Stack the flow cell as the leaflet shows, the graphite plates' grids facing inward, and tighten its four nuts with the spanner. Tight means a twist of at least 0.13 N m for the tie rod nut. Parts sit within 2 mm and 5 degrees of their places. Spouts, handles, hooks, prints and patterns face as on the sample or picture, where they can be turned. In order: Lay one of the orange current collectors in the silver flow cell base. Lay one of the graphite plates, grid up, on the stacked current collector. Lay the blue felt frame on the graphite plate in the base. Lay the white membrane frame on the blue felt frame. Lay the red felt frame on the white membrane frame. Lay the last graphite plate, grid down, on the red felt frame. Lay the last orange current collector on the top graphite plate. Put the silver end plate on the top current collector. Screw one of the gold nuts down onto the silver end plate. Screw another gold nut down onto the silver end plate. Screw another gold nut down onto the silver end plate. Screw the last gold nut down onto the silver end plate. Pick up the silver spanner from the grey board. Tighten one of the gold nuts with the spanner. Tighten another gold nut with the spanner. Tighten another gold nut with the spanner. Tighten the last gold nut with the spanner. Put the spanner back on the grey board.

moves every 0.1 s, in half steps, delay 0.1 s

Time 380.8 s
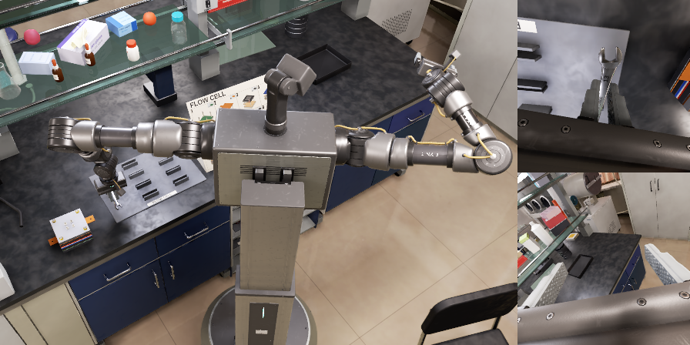C549 R660768609525529592594518469110e675765496 L372913566495600507413499450013e362789531

L506542507502488500500
L500526502
hold
L500500498
hold
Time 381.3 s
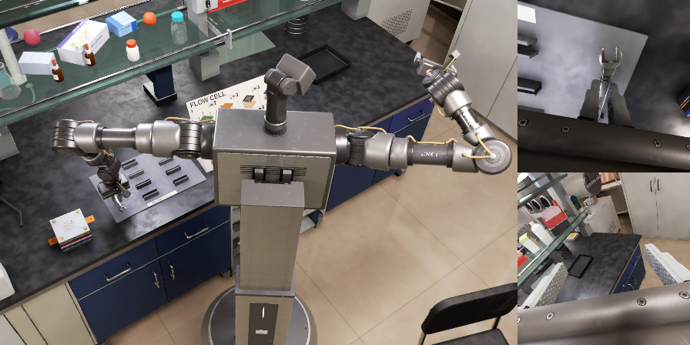C549 R660768609525529592594518469110e675765496 L373919568495600508418500443013e363795535

hold
hold
L500512500
L500524500
L500526500
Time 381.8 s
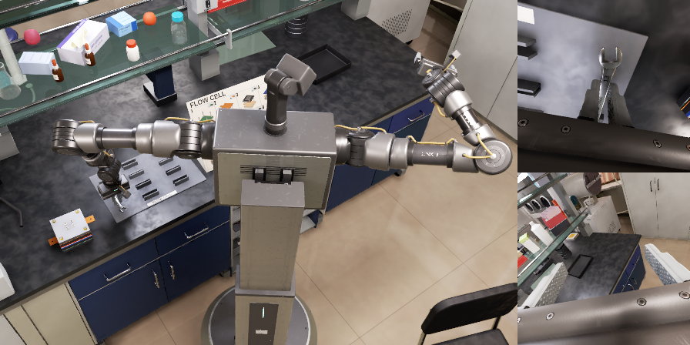C549 R660768609525529592594518469110e675765496 L373921568495600508418500443013e363795535

L498520500500500500510
L500512500
hold
hold
hold
